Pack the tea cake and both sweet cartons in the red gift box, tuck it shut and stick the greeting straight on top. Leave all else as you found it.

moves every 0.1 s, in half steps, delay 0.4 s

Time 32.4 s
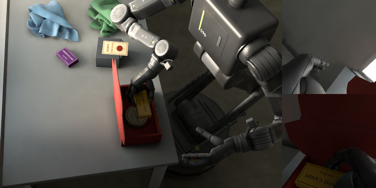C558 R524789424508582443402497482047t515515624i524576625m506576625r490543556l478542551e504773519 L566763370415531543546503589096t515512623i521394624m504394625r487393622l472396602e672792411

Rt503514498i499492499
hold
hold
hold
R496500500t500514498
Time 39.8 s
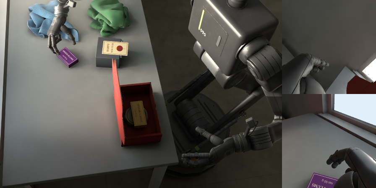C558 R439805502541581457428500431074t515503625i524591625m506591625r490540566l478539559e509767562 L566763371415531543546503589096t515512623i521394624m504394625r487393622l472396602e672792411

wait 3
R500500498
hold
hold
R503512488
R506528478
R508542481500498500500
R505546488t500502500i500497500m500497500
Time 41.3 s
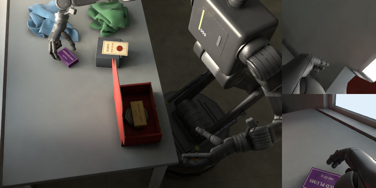C558 R439814500540582459428500430073t515503625i524591625m506591625r490540566l478539559e509770559 L566763371415531543546503589096t515512623i521394624m504394625r487393622l472396602e672792411

Rt500509500i500495500m500495499r500500497l501500497
Rt500513499i500493500m500493499r500500497
Rt500512499i499494500m500494499r500500497l501500497
Rt500514498i499492499m500492499r500500497
R500502500t500514498i499492499r500500497l501501498
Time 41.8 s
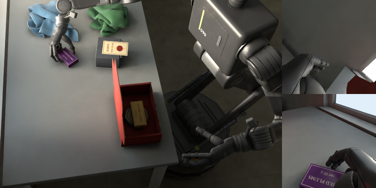C558 R439818499540582459428499430061t515509625i524585625m506585625r490540566l479539559e509771557 L566763371415531543546503589096t515512623i521394624m504394625r487393622l472396602e672792411

Ri500492499m500492499r500500497l500500498
Rt500514498l500500498
Rr500501497l500500498
Rl500501498
hold
R500492500r500501498l500501499
R502476500
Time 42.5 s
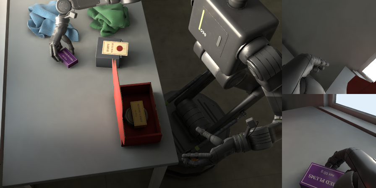C558 R439818499540582459428499430051t516514624i524580625m507579625r490540559l479539553e509771557 L566763371415531543546503589096t515512623i521394624m504394625r487393622l472396602e672792411

R504456498502500498500
R508440499r499502499l500501500e501478532
R522428498504502498500
R540416497508504497500
R561414493511504493500
R579418489511504493500
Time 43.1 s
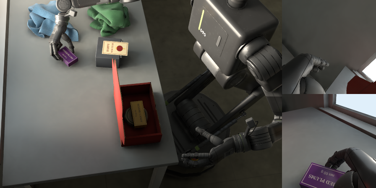C558 R439814499540582459428500430051t515514624i524580625m507580625r490541556l479541551e509770559 L566763371415531543546503589096t515512623i521394624m504394625r487393622l472396602e672792411

R594436482509502493500
R607456475506498495500
R613472470504494494500
R617484466504494494500
R616488464502494496500
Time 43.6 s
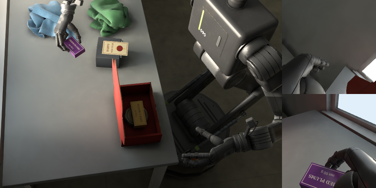C558 R448797499542583463427507432051t515514624i524580625m507580625r490543556l478542551e513762573 L566763371415531543546503589096t515512623i521394624m504394625r487393622l472396602e672792411

R615488466502494496500t502514499
R615488466502492496500
R613490466504494496500e507476515
R614492460502494496500
R610492453502496496500
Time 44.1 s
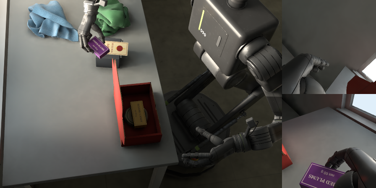C558 R475789492545583469428513431051t515514624i524580625m507580625r490543556l478542551e520754585 L566763371415531543546503589096t515512623i521394624m504394625r487393622l472396602e672792411

R605494445502500496500
R598498432500504498500
R585502421498508502500
R572506406496512504500
R551510396494518503500
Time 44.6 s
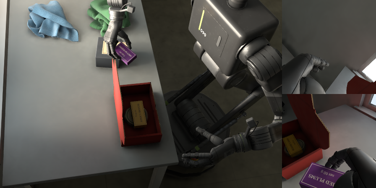C558 R507787483549583473432517428051t516514625i524580625m507579625r490543556l478542551e522751588 L566763371415531543546503589096t515512623i521394624m504394625r487393622l472396602e672792411

R532516388492522505500
R512518387491526507500
R496522383489528509500
R481522390489528509500
R474524399491526509500
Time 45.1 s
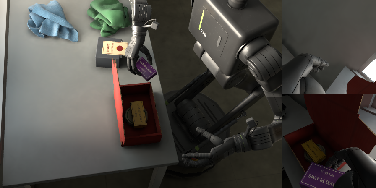C558 R526788465546583469428515432051t516514625i524580625m507579625r490543556l478542551e517774567 L566763371415531543546503589096t515512623i521394624m504394625r487393622l472396602e671792411

R473520419491524509500
R477516442493518507500
R483510466496510504500
hold
hold
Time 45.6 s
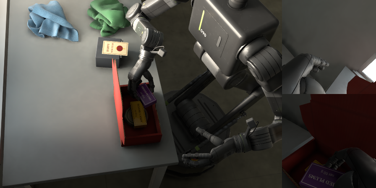C558 R527793434531582453413505451051t516514625i524580625m507579625r490543556l478542551e521791538 L566763370415531543546503589096t515512623i521394624m504394625r487393622l472396602e672792411

hold
hold
hold
hold
R496500502
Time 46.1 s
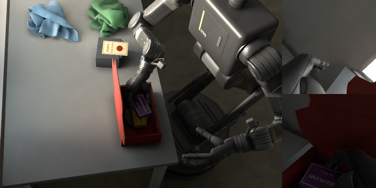C558 R523795425525582448409500458051t516514625i524580625m507579625r490543556l478542551e524794530 L566764370415531543546503589096t515512623i521394624m504394625r487393622l472396602e672792411

R496500504
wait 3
R498516500500502500500
R498534500500502502500
R500546502
R498546502
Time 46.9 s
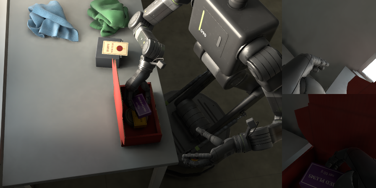C558 R523796426524582448409500458051t516514625i524580625m507579625r490543556l478542551e524794531 L566764370415531543546503589096t515512623i521394624m504394625r487393622l472396602e672792411

R498540502
R498530502t500511499i499495500m499495499e505500512
R498516502t500504500i500498500m500498500
Rt500499500i500501500m500501500
Rt500499500i500501500
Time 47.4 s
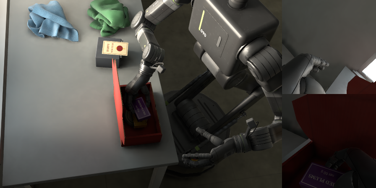C558 R523803426523582448409500459051t516514625i524580625m507579625r490543556l478542551e527796534 L566764370415531543546503589096t515512623i521394624m504394625r487393622l472396602e672792411

Rt500499500i500502500m500502500
R498500500t500498500i500503500m500503500
Rt500495500i500505500m500506500r500499501l500499501
Rt499492500i500507500m500508500r500499502l500499504
Rr500498507l500499503
Rt499497499l501499505
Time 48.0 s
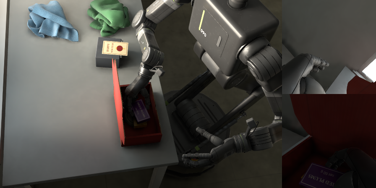C558 R523808426523582448409499459055t516511625i524581625m507581625r490543556l478542551e528796536 L566764370415531543546503589096t515512623i521394624m504394625r487393622l472396602e672792411

Rr500499506l501499504
Rr500499508l501499504
Rr500500507
Rr500501506
Rr500501504l500500501
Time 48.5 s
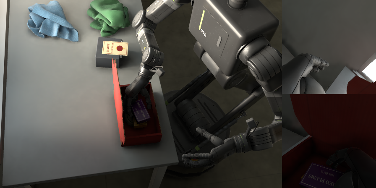C558 R523807426523582448409499459071t515504625i524589625m507589625r490541562l478540555e528796536 L566763370415531543546503589096t515512623i521394624m504394625r487393622l472396602e672792411

hold
Rr500499501
hold
R498494500r501499499
R498478500r500501500
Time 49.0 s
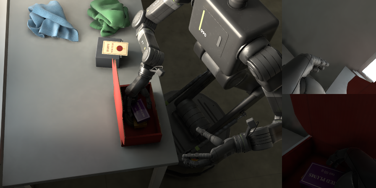C558 R523807426523582448409499459071t515504624i524589625m507590625r490540570l479539559e528796536 L566763370415531543546503589096t515512623i521394624m504394625r487393622l472396602e672792411

R502458500r500501499
R512438501r500501496
R532432501r500500495
R556440501r500500498
R568456502r500500498e512508457
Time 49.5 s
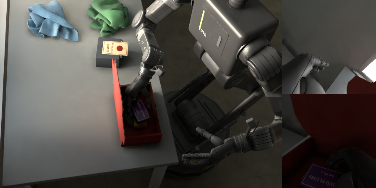C558 R523807426523582448409499459071t515504624i524589625m507590625r490539571l479539560e527796535 L566764370415531543546503589096t515512623i521394624m504394625r487393622l472396602e672792411

R558470503r500500499e511506465
R536480503
R514490501
hold
R498500500
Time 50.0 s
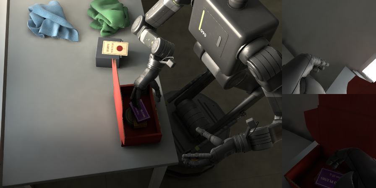C558 R533792426523582448409499459071t515504624i524589625m507590625r490540567l479539560e527796526 L566764370415531543546503589096t515512623i521394624m504394625r487393622l472396602e672792411

hold
hold
B495503495
B486508486
B474515475
B464521465
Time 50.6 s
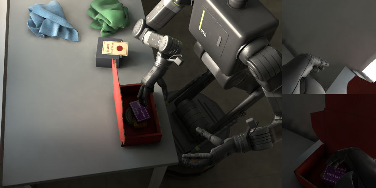C558 R538790426523582448409499459071t515504624i524589625m507590625r490540566l479539560e529797523 L566764370415531543546503589096t515512623i521394624m504394625r487393622l472396602e672792411

B455527457
B450530452
B448532449
B449532449
B451530451
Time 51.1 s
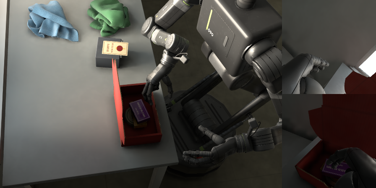C558 R545790431520582446406500465071t515504624i524589625m507590625r490540566l479539560e543797528 L569764373419532549552503585096t515512623i521394624m504394625r487393622l472396602e678792406

B455527456
B463522464
B472517473
B483510483
hold
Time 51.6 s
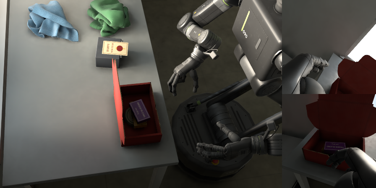C558 R570790440509582443401499484071t515504624i524589625m507590625r490540566l479539560e586797536 L583763379429531563567503574096t515512623i521394624m504394625r487393622l472396602e695792391

hold
hold
hold
hold
hold
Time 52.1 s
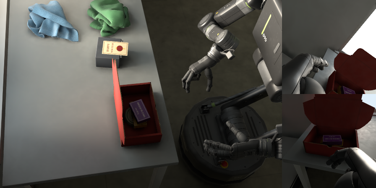C558 R582789442504582443400499493071t515504624i524589625m507590625r490540566l479539560e606796537 L589764380435531569574503568096t515512623i521394624m504394625r487393622l472396602e701792382

hold
hold
hold
hold
Li501500500r500513502l500503502
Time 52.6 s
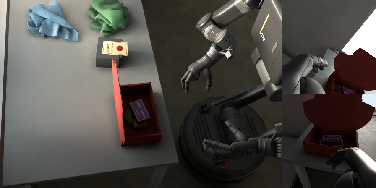C558 R581790443504582443400499492071t515504624i524589625m507590625r490540566l479539560e605797537 L589763381435531569574503568096t515512623i521394624m504394625r487393622l472396602e702792383

Li502500500m501500500r501546492l502524507
Li502500500m502500500r502561468l506556494
Lr502548450l507560465
Lr502521459l504537454
Ll501508468
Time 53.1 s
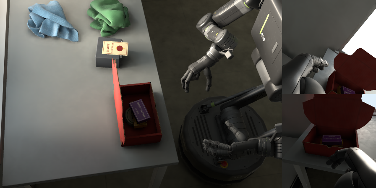C558 R581790443504582443400499492071t515504624i524589625m507590625r490540566l479539560e605797537 L589763381435531569574503568096t515512623i521394624m504394625r487396622l472396603e702792383

Lr500500494l500499486
Rt500503500i500499500m500499500 Lt500499500i500503501m500501500r500499494l501499494
R488498505496502500500t500508500i500493500m500493500 L488500499496502498500t500494501i500510501m500507500
R473496510492504501500t500513500i500488500m500488500 L472502496494504496500t500489501i500514501m500512500
R448494520486508503500t500513500i500488500m500488500 L447506489489506491500t500485501i501512500m500512500
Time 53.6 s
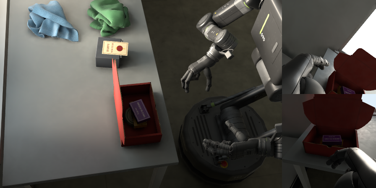C558 R581790443504582443400499492071t515504624i524589625m507590625r490540566l479539560e605797537 L589763381435531569574503568096t515512623i523394624m506394625r490461573l478463568e702792383

R425490528482510504500t500511500i500488500m500488500 L425512486483510487500t500487500i501511500m500512500
R407486536477512506500t500510500i500488500m500488500 L405514482475512482500t500488500i500511500m500512500
R398484541475514506500t500509500i500495500m500495500e501484556 L393516481474514480500t500487500i500511500m500512500
R396484547478514504500t500502500i500495500m500495500 L389516480474514480500t500487500i500511500m500512500
R395482551482512502500t500502500i500498500 L389516480476514480500t500489500i500512500m500512500
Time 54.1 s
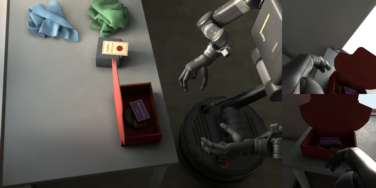C558 R576789444502579439400498495048t515515624i524578625m507579625r490540566l479539560e606796540 L584764380438535570575504566079t515501624i523409626m506405625r490460566l479461559e697791377

R397482553488510501500m500499500 L389512486481512484500t500491500i500511500m501512500
R399482556492508499500t500499500m500499500 L388510490491510489500t500491500i500506500m501505500e381478484
R401480558496508498500t500501500i500499500 L386508494500506496500t500497500i500504500m500505500
R403480560498506496500t500505499i499496499m500496499r500500499l500500499 L388508496504502500500t500497500m500504500
R399478556500504496500t500502500i500500499m500499500r499500500l501500500e458456521 L388508494506502503500t500498499i500503499m500503499
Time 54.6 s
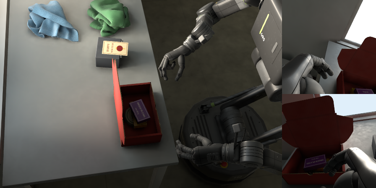C558 R554785452493568427400495505028t515525624i524568626m507568625r490540566l479539560e606793553 L562769375452556567583504556045t515483624i524424626m506422625r490460566l479461559e672780355

R396478547498504496500i500501500m500501500r499500500e457456510 L388508494506502503500t500500499i500500499m500501500
R395478535496506498500r500500501e456462494 L396508495506502503500t500499500i500499500
R393478525492506499500m500501500 L406506496504500504500
R396480515490506499500 L426504498504500504500
R405482506490506499500 L448502500
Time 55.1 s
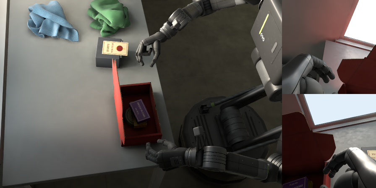C558 R529781466489564424401497512022t515528624i523564625m507565625r490540566l479539559e598784559 L534772372460562568586500551026t515475624i524434626m506433625r490460566l479461559e644777355

R426486500492506501500 L472500502
R450490498494504501500
R474494498
R490494501498502502500
hold
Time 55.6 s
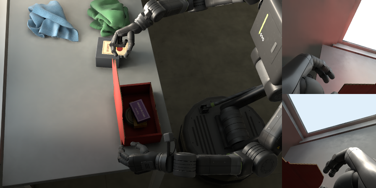C558 R502776472488561421401500516024t515527624i524566625m507567625r490540567l479539560e587776554 L512774370460558571587500549025t515473624i524433625m506433625r490460566l479461559e624773362

hold
hold
hold
R504498500
R506498499 L502494502
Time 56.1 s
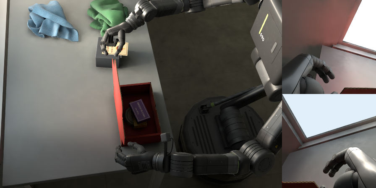C558 R492774472485557419402500518024t515527624i524566625m507567625r490540567l479539560e584774550 L509774370460558571587500549025t515473624i524433625m506433625r490460566l479461559e623772363

hold
hold
R502496502
hold
hold
R504496494 L503496510502500500500
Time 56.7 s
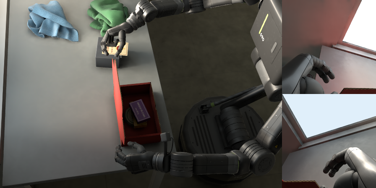C558 R493774472485557419402500518024t515527624i524566625m507567625r490540567l479539560e584774550 L509774370460558571587500549025t515473624i524433625m506433625r490460566l479461559e623772363

R507496485 L502496520
R509496471 L501498532
R509496465 L499498540i500501500m500501500
R509496463t500504500i500495500m500495500 L497498540t500495500i500505500m500505500
R507496468 L497496536i500505500m500505500
R506496478t500504500i500495500m500495500 L498496524i500505500m500505500
Rt500501500i500499500m500499500r500500499 Li500502499m500502499
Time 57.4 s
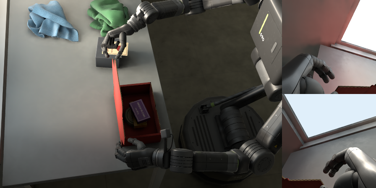C558 R494774468485557419402500518024t515527624i524566625m507567625r490540567l479539560e584775549 L509774374460557571587500549025t515473624i524433625m506433625r490460566l479461559e623773364

R502498500t500505499i500497499m500498499r500500498l500500499 Lt500494499i499504499m500503499r500500498l500500499
Rt499500500i500499500m500499500r500500499l499500500 Lt500499500i500501500m500501500r500500499l500500501
Rt500504499i500498499m500498499r500500499l500500499 Lt500496499i500502500m500502500r500500499l500500499
Rt500500501i500499501m500499501r500500501l500500501 Lt500500501r500500501l500500501
Rt500503501i500496501m500496501 Lt500497500i500504500m500504500
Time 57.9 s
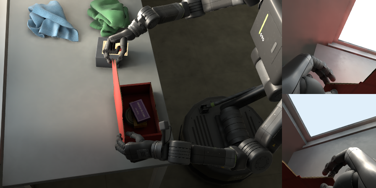C558 R495774462485557419402500518015t515532624i524561625m507561625r490540566l479539560e583775544 L508774380460557571587500550014t515468624i524440625m506439625r490460566l479461559e623775366

Lt500497501m500504501
Rt500505500i500493500m500495500 Lt500495500i500504500m500504500
Rt500506499i500494499m500494499 Lt500497500i500504500m500505500
Rt500506499i500495499m500496499 Lt500501499i500504500m500501499
Rt500503499m499498499l500500499 Lt500497499i500501500m500502499
Rt501508497i499496498m499496497r500500498l501500498 Lt500491497i499501499m499503498r500500499l500500499
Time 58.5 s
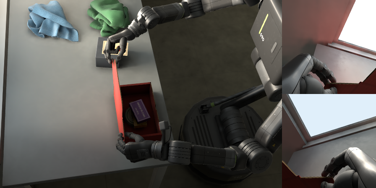C558 R495774462485557419402500518007t515535625i524557626m507557626r490540566l478539560e583775544 L508774380460557571587500549005t515464624i524444625m506444625r490460566l479461560e623775366

Rt501513495i498494497m499494496r500500497l501500497 Lt501486496i499502498m499505497r500500497l501500497
Rr500500497 Lt501485495i499504498m499507497
Rm500494497r500500497l501500497 Lt502487496r500500497l501499497
R504498502500504500500t502512496i498494498r500500497 L504498502500498500500r500500497l501500497
R506498503500510500500r500500497l501500498 L506498503500492500500r500500497l501500498
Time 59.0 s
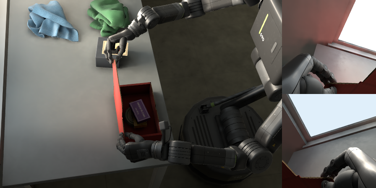C558 R495774462485557419402500518000t515538624i524551625m506555625r490540565l479539559e583775544 L508774380460557571587500549001t515462624i523448625m506445625r490460566l478461559e623775366

R510498501500518500500r500500497l500500498 L510498505500482500500t501488496m500508496r500500497l500500498
R514498501500528500500e511518483 L513498507500472500500
R518498500500534500500r500501497l500500498 L517498508500466500500r500499497l500500498
R518498500500538500500 L517498510500462500500
R520498498500540500500 L517498511500460500500l500499498
